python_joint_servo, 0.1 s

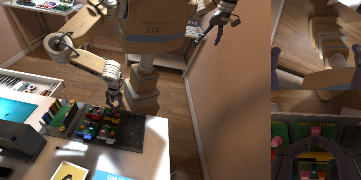R joints 58 55 -90 117 -73 -29 88, 257 -321 65, 1 1 -100, 50 87 1, 0, tips 0 -6 145, 0 4 145. L joints 144 19 -103 119 -69 46 -78, 281 144 438, 0 0 -100, 0 -100 0, 126, tips 0 75 146, 0 -74 147. Torso joints 567. Base. Camera 682 -431 689, -61 33 -72, 38 92 11
right.servo_j([1.010, 0.954, -1.570, 2.043, -1.274, -0.503, 1.531])
right.gripper.move(0.000)
right.move_thumb(0.000, -0.006, 0.145)
right.move_index(0.000, 0.004, 0.145)
left.servo_j([2.506, 0.339, -1.798, 2.071, -1.199, 0.805, -1.356])
left.gripper.move(0.126)
left.move_thumb(0.000, 0.075, 0.146)
left.move_index(0.000, -0.074, 0.147)
torso.move(0.567)
base.move(0.000, 0.000, 0.000)

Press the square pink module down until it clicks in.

right.servo_j([0.988, 0.951, -1.575, 2.018, -1.246, -0.514, 1.500])
right.move_thumb(0.000, 0.012, 0.135)
right.move_index(0.000, -0.023, 0.128)
left.servo_j([2.505, 0.339, -1.799, 2.071, -1.199, 0.804, -1.357])
